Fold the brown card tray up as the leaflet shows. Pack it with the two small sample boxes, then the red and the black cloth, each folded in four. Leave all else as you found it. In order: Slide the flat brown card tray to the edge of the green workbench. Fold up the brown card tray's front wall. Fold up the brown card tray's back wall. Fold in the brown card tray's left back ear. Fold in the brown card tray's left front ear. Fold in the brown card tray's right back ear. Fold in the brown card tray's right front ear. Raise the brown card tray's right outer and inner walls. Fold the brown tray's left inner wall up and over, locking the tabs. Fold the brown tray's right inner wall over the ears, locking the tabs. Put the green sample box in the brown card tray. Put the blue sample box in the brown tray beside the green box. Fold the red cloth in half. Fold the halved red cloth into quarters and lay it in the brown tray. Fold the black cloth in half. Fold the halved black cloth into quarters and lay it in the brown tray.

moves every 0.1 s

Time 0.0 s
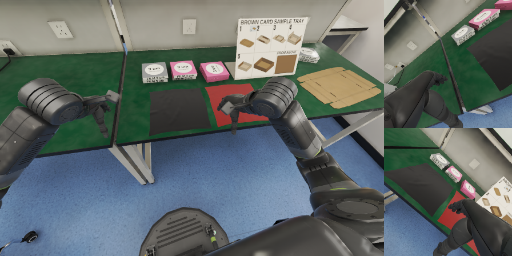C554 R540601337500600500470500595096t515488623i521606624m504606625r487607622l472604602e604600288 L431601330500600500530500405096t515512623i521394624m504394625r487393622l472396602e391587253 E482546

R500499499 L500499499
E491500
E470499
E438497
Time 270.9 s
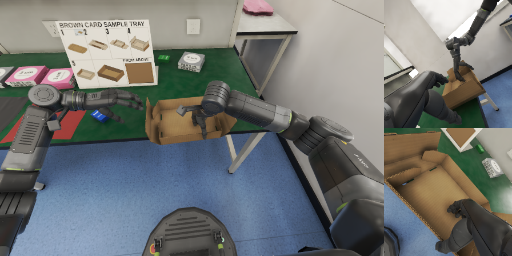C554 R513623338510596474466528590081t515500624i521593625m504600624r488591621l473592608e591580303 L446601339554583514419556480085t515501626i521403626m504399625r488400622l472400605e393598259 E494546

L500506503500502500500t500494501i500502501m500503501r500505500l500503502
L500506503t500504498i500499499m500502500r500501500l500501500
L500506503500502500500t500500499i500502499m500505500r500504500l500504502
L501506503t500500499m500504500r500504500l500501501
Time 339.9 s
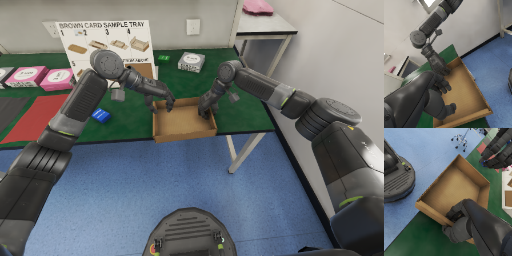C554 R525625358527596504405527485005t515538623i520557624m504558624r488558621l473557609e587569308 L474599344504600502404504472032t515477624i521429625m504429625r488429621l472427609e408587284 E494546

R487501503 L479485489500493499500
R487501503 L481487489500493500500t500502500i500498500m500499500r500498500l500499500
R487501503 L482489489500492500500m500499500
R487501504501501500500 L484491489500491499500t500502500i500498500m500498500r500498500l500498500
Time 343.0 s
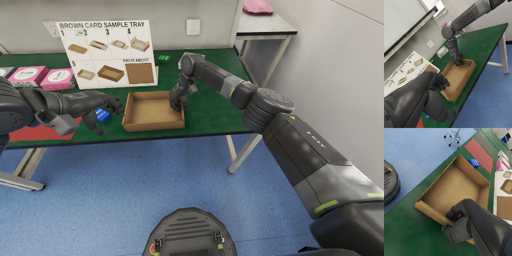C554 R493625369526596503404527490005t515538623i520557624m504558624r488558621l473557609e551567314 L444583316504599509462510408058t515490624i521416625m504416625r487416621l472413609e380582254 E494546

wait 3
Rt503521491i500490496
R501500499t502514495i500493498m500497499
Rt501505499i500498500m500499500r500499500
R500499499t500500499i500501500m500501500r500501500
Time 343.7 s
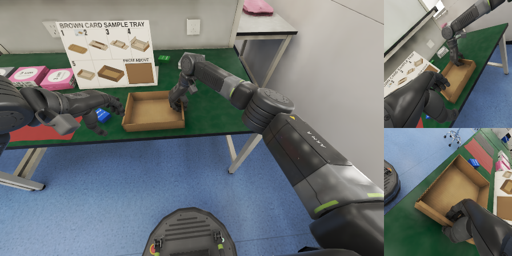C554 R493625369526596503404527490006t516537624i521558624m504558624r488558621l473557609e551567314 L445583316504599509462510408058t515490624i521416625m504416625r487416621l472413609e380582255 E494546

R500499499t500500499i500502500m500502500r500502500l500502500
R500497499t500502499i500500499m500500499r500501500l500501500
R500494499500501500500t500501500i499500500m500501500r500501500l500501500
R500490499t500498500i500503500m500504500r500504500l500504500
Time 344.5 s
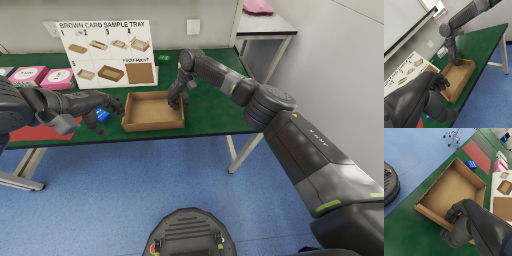C554 R492620369527596503404527491027t515526624i520569625m504568625r488567621l472568609e552565314 L445583316504599509462510408058t515490624i521416625m504416625r487416621l472413609e380582255 E494546

R501487498t500496501m500503501r499505500l500506500
R502483498i501501500m500502500r499503500
R501476498t500498500i501502500m500502500r500503500l500503500
R501471497i500501500l500501500
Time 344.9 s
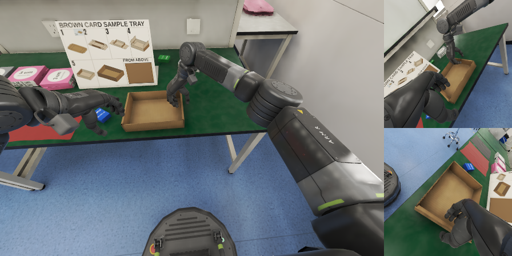C554 R492614369527596503404527491034t515522625i521572625m504572625r487572622l472574609e553561315 L445583316504600509462510408058t515490624i521416625m504416625r487416621l472413609e380582254 E494546

R501468496t500498500i500502500m500502500r500502500l500502500
R502469495t500498500m500502500r500502500
R504471494500505501500t500496500i500503500m500503500r500503500l500503500
R506473492500510503500t500498500i500502500m500502500r500502500l500502500
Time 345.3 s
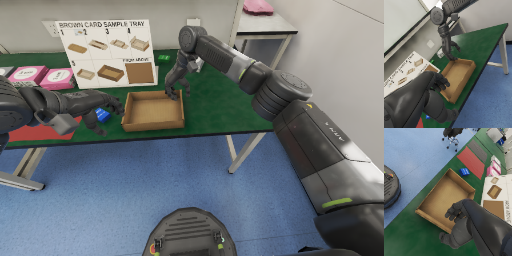C554 R492602367526596503404527493039t515520625i521574626m504574625r488575622l472577609e556556316 L445583316504599509462510408058t515490624i521416625m504416625r487416621l472413609e380582254 E494546

R510474489500512504500t500496500i500504500m500504500r500504500l500504500
R513475486501513505500t500498500i500502500m500502500r500502500l500502500e534493499
R516476484501513505500t500495500i500505500m500505500r500505500l500505500
R518479482500513504500t500498500i500502500m500501500r500501500l500501500
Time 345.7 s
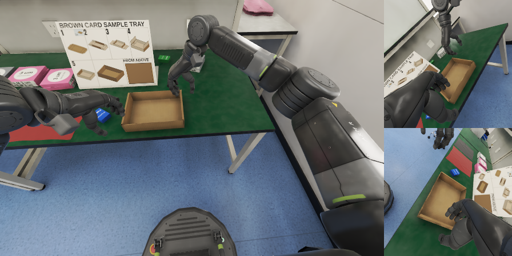C554 R497593362521598500403521510047t515516625i521578626m504578625r488578622l472581609e570554315 L445583316504599509462510408058t515490624i521416625m504416625r487416621l472413609e380582254 E494546

R518482482499512504500t500495500i500505500m500504500r500505500l501504500
R518485482500513504500t500498500i500502500m500502500r500502500l500502500
R519488483501512504500t500495500i500504500m500505500r500505500l501503500
R519491484501512504500t500498500i500501500m500502500r500502500l500502500
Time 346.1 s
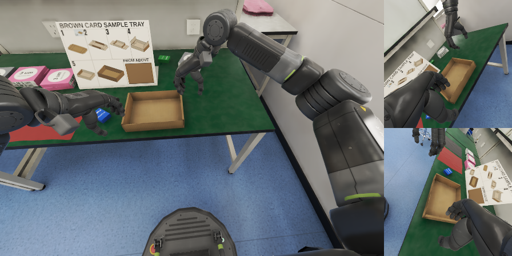C554 R503587356515599497405515527055t515512625i521582626m504582625r487583622l472584609e583553312 L445583316504599509462510408058t515490624i521416625m504416625r487416621l472413609e380582254 E494546

R519492485501511504500t500496500i500503500m500503500r500503500l500503500
R520493485501511503500
R521494485502511503500t500497500i500504500m500503500r500503500
R522494486502512503500l500502500
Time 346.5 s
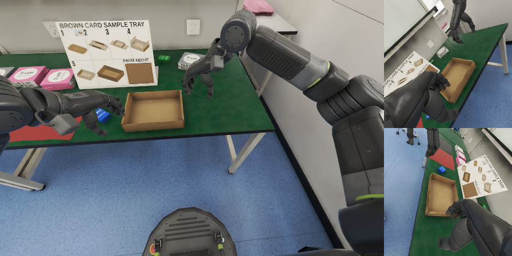C554 R510584350510599498409510541062t515508625i521585626m504585625r487586622l472587609e594554308 L445583316504600509462510408058t515490624i521416625m504416625r487416621l472413609e380582254 E494546

R523494485502512503500t500497500i500503500m500503500r500503500l500503500
R524494485501511503500t500497500i500502500m500503500r500503500l501501500e528497483
R524495485502511503500t500497500i500502500m500503500l500502499
R525495486502511503500t500497500i500503500m500503500r500503500l500503499
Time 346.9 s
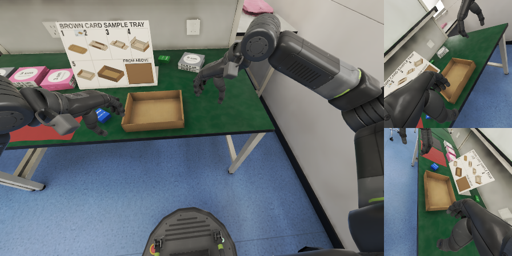C554 R519583345505600499417505555068t515505625i521588626m504589625r487589622l473589609e606554301 L444583316504599509462510408058t515490624i521416625m504416625r487416621l472413609e380582255 E494546

R526496486502511503500
R527496486501511503500t500497500i500503500m500503500r500503500l500502499
R528497485501512503500m500502500
R528497486502512502500t500497500i500503500m500503500r500502500l500502499
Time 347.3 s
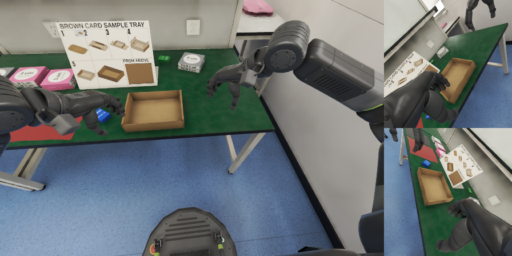C554 R529582340501600501426500568075t515502625i521592626m504592625r487592622l473591609e616554292 L444583316504600509462510408058t515490624i521416625m504416625r487416621l472413609e380582255 E494546

R529497486502511502500
R529498486502511503500r500502500l499505498
R525499488501509502500
R519499491501507502500
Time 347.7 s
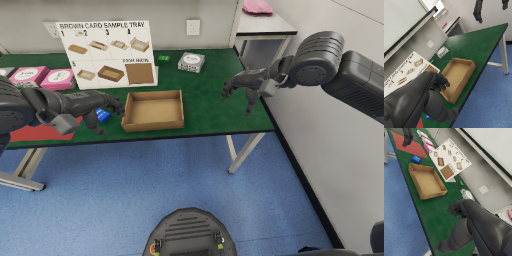C554 R540581335498600504437496578078t514500625i521594626m504594625r487594622l473592608e625553281 L444583317504600509462510408058t515490624i521416625m504416625r487416621l472413609e380582255 E494546

R510498496 L500499499
hold
R500499499
hold
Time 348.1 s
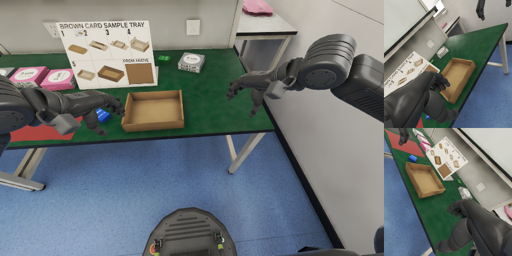C554 R543581334497600504440495580079t514500625i521594626m504594625r487595622l473593608e627553278 L444583317504600509462510408058t515490624i521416625m504416625r487416621l472413609e380582255 E494546

hold
hold
hold
hold
R501499499
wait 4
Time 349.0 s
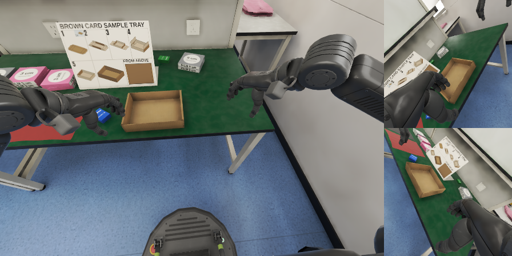C554 R543581334497600504440495579079t514500625i521594626m504594625r487595622l473593608e627553278 L444583317504600509462510408058t515490624i521416625m504416625r487416621l472413609e380582255 E494546

B506503500
B517508500
R498500501 B529514500
B540519500
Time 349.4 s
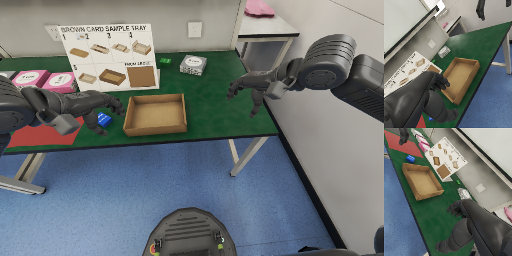C554 R543581334497600505440494579079t514500625i521594626m504594625r487595622l473593608e628553278 L444583317503599510462510408058t515490624i521416625m504416625r487416621l472413609e380583254 E494546

B548523500
B555526500
B557527500
B557527500
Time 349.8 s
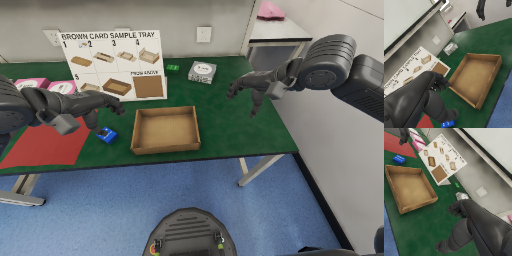C554 R543581334497600504440495579079t514500625i521594626m504594625r487595622l473593608e629553275 L444583317503600509462510408058t515490624i521416625m504416625r487416621l472413609e381582252 E494546

B555526500
B549523500
B541520500
B531515500
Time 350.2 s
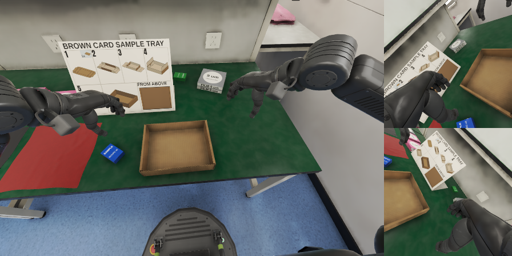C554 R543581333497600504439495579079t514500625i521594626m504594625r487595622l473593608e629553275 L445583316504600509462510408058t515490624i521416625m504416625r487416621l472413609e381582252 E494546

B520510500
B509504500
hold
hold
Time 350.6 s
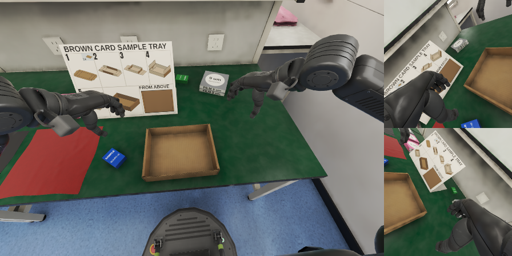C554 R543581333497600504440495579079t514500625i521594626m504594625r487595622l473593608e628553278 L445583316504599509462510408058t515490624i521416625m504416625r487416621l472413609e379582254 E494546

hold
hold
hold
hold
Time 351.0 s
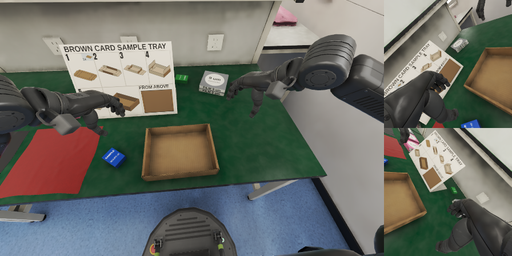C554 R543581334497600504440495579079t514500625i521594626m504594625r487595622l473593608e627553278 L444583317504600509462510408058t515490624i521416625m504416625r487416621l472413609e380582255 E494546

hold
hold
R499501505501499499500t501499500i500501500m500501500
R496503513501497498500t501498500i500502500m500502500r500501500l500504498
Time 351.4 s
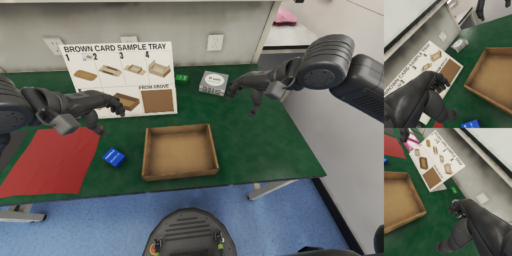C554 R543581335498600505439495579080t515499625i521594626m504594625r487595622l473593608e627553279 L444583317503600509462510408058t515490624i521416625m504416625r487416621l472413609e379582255 E494546

R494506521502495498500t500498500
R492507527503494497500t500498500i500502500m500502500r500502500l499505498
R492508530504493496500
R491508531504492496500t500499500i500501500m500502500r500502500l499504498
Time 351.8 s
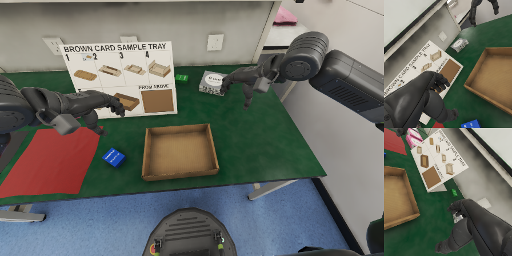C554 R540585346502600508432495573084t515497625i521597626m504596625r487597622l472597606e622555285 L444583317503600509462510408058t515490624i521416625m504416625r487416621l472413609e380582255 E494546

R492508531504492497500t500499500 L500499499
R491509531504493497500t500498500i500501500m500502500r500502500l500502499
R491509530504493496500t500499500
R492509530504493496500t500499500i500502500r500502500
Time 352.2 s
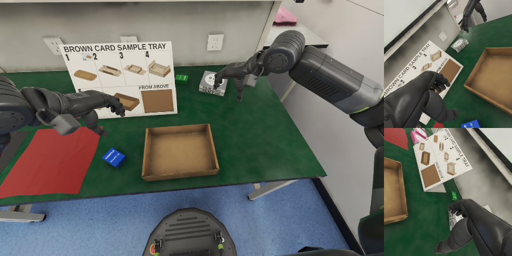C554 R536589359506599513424496565088t515495625i521598626m504598625r487599622l472597606e616558292 L445583316503600509462510408058t515490624i521416625m504416625r487416621l472413609e380582255 E494546

R492508530504493496500m500501500l500503499e482501516
R492508530504493497500t500498500i500502500m500502500r500502500l500503499
R491507530504492497500
R492508531503492497500m500502500l500502499
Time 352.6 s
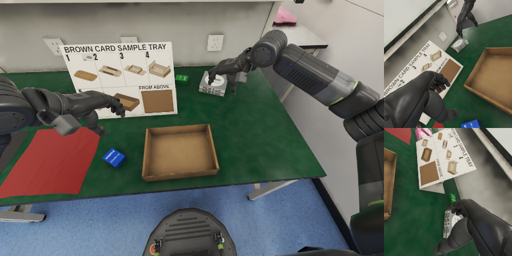C554 R533592371509598518418497557092t515493624i522600626m504600626r487601622l472599605e608559299 L445583317503600509462510408058t515490624i521416625m504416625r487416621l472413609e380582255 E494546

R492509531503493496500t500499500r500501500
R492508531504493496500t500499500i499501500m500502500r500502500
R491508531505493496500t500499500
R492508529504493496500t500499500i500501500l500501500
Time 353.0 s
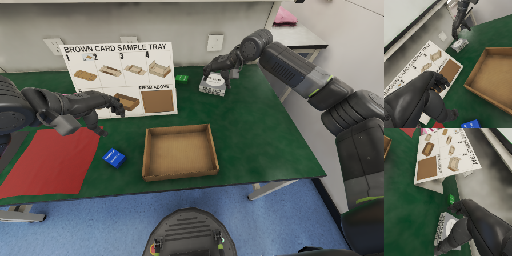C554 R530596384512597523413499549095t515492624i521602626m504602626r487602622l472601604e599560305 L445583316503600509462510408058t515490624i521416625m504416625r487416621l472413609e380582254 E494546

R494507524503494497500
R496504517503496498500
R498501509502498499500
R499499503
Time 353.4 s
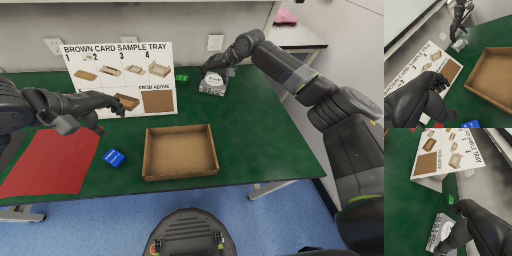C554 R528598390513596526410500544095t515492624i521602625m504602626r487602622l472600605e592561308 L445583316504600509462510408058t515490624i521416625m504416625r487416621l472413609e380582254 E494546

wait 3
R501499499
R503499499 B500500501
R504499498 B500500503
R506499498500501500500 B500500504
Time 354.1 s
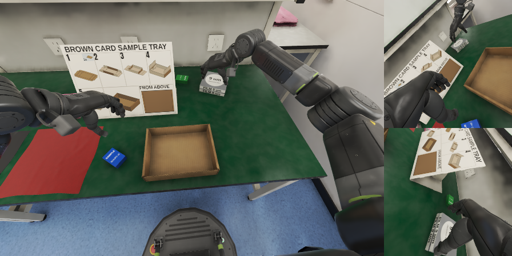C554 R529598391513596526410500544095t515491624i521602625m504602626r487602622l472600605e592561308 L445583316504600509462510408058t515490624i521416625m504416625r487416621l472413609e380582254 E494546

R507499498 B500500505
R509499498500502500500 B500500506
R510499497 B500500507
R512499497500502500500e509497496 B500500509
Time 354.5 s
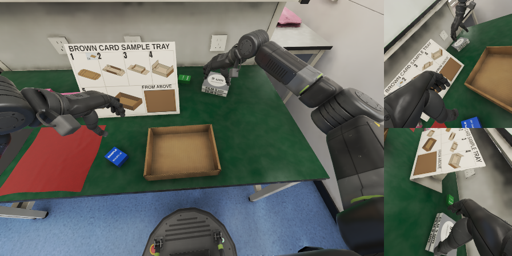C554 R532598390514596526411500546095t515491624i521602625m504602626r487602622l472600605e594561307 L445583316504600509462510408058t515490624i521416625m504416625r487416621l472413609e380582254 E494546

R514499497500502500500 B500500510
R515498497500503500500 B500500511
R516498496 B500500512
R518499496500503500500 B500500514
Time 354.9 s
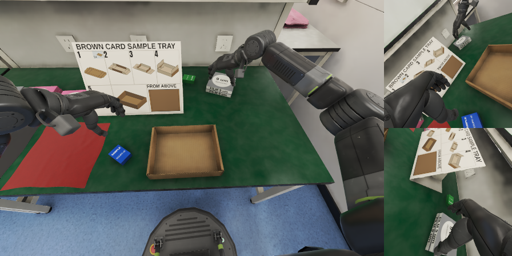C554 R538598389515596526413500549095t515491624i521602625m504602626r487602622l472600605e598560305 L445583316504600509462510408058t515490624i521416625m504416625r487416621l472413609e380582254 E494546

R520499495500503500500 B500500515
R521499494500504500500 B500500515
R522499494500504500500 B500500516
R523499493500504500500 B500500518
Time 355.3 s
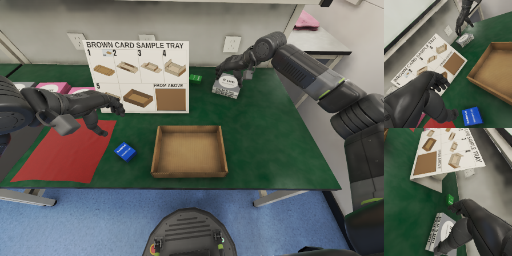C554 R546598387516596525415500553095t515491624i521602625m504602626r487602622l472600605e604560301 L445583316504599509462510408058t515490624i521416625m504416625r487416621l472413609e380582254 E494546

R524499493500504500500 B500500519
R525499492500504500500 B500500519
R526499492500504500500 B500500520
R527498491500504500500 B500500521
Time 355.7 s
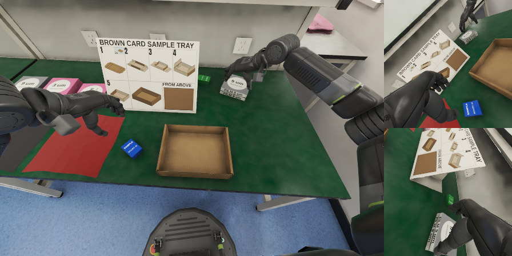C554 R556598385517595524418500557095t515491624i521602625m504602626r487602622l472600605e610561296 L445583316504600509462510408058t515490624i521416625m504416625r487416621l472413609e380582254 E494546

R528499490500505500500 B500500521
R528499489500505500500e518496484 B500500522
R529499489500505500500e518495483 B500500523
R529498488500505500500 B500500524
